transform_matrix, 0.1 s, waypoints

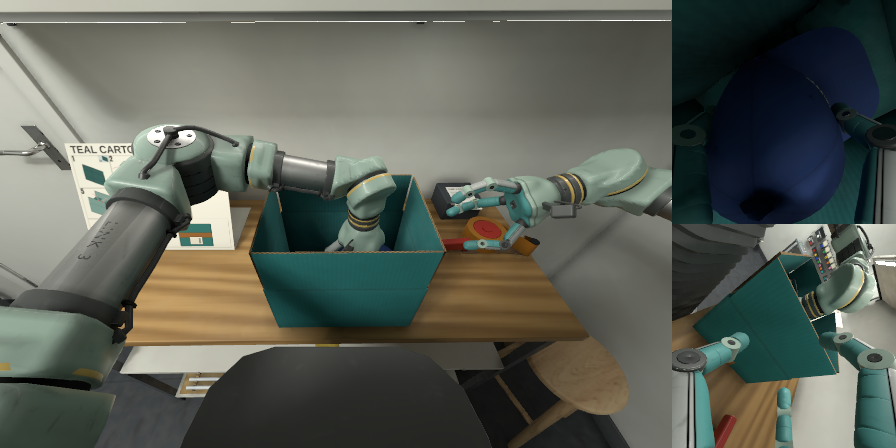R 444 -243 1045, -1 93 -38, 87 20 46, 88, tips 0 -52 146, 45 26 146, -45 26 146. L 442 -55 890, 0 0 -100, 4 100 0, 112, tips 0 65 147, 55 -32 147, -55 -32 147. Base. Head 0 45. Camera 107 -3 1366, 71 0 -71, 0 -100 0
right matrix: -0.500 0.866 -0.008 0.444 0.324 0.195 0.926 -0.243 0.803 0.461 -0.378 1.045; gripper: 0.088; thumb: 0.000 -0.052 0.146; index: 0.045 0.026 0.146; middle: -0.045 0.026 0.146
left matrix: -0.999 0.043 0.002 0.442 0.043 0.999 0.000 -0.055 -0.002 0.000 -1.000 0.890; gripper: 0.112; thumb: 0.000 0.065 0.147; index: 0.055 -0.032 0.147; middle: -0.055 -0.032 0.147
base: 0.000 0.000 0.000
head: 0.000 0.780

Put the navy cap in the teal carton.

right matrix: -0.500 0.866 -0.008 0.444 0.325 0.196 0.925 -0.242 0.803 0.460 -0.379 1.045; gripper: 0.089
left matrix: -0.999 0.043 0.002 0.442 0.043 0.999 -0.001 -0.055 -0.002 -0.001 -1.000 0.890; gripper: 0.129; thumb: 0.000 0.070 0.145; index: 0.064 -0.036 0.144; middle: -0.063 -0.036 0.145
head: -0.002 0.780
